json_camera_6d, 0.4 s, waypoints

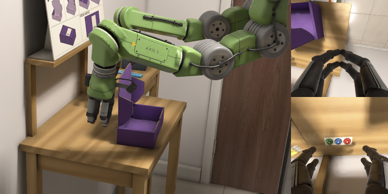R -157 -61 1756, -38 82 43, -31 33 -89, 119, tips 19 -68 146, 18 68 147, -18 68 147, -18 -67 146. L -128 63 1353, -13 84 53, -20 50 -84, 0, tips 18 8 146, 18 -5 146, -18 -6 146, -18 7 146. Base. Camera 1498, 6 -93 -36
{"right": {"position": [-0.157, -0.061, 1.756], "rotation": [0.870, 0.475, -0.130, -0.311, 0.327, -0.892], "gripper": 0.119, "thumb": [0.019, -0.068, 0.146], "index": [0.018, 0.068, 0.147], "middle": [-0.018, 0.068, 0.147], "ring": [-0.018, -0.067, 0.146]}, "left": {"position": [-0.128, 0.063, 1.353], "rotation": [0.972, 0.212, -0.105, -0.200, 0.497, -0.844], "gripper": 0.000, "thumb": [0.018, 0.008, 0.146], "index": [0.018, -0.005, 0.146], "middle": [-0.018, -0.006, 0.146], "ring": [-0.018, 0.007, 0.146]}, "base": [0.000, 0.000, 0.000]}

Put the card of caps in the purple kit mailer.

{"right": {"position": [-0.170, -0.032, 1.774], "rotation": [0.874, 0.471, -0.122, -0.303, 0.329, -0.894], "gripper": 0.109, "thumb": [0.019, -0.062, 0.146], "index": [0.018, 0.061, 0.147], "middle": [-0.018, 0.061, 0.147], "ring": [-0.018, -0.060, 0.147]}, "left": {"position": [-0.129, 0.063, 1.354], "rotation": [0.972, 0.212, -0.105, -0.200, 0.497, -0.844], "gripper": 0.000, "thumb": [0.018, 0.006, 0.145], "index": [0.018, -0.002, 0.144], "middle": [-0.018, -0.002, 0.144], "ring": [-0.018, 0.003, 0.145]}, "base": [0.000, 0.000, 0.000]}
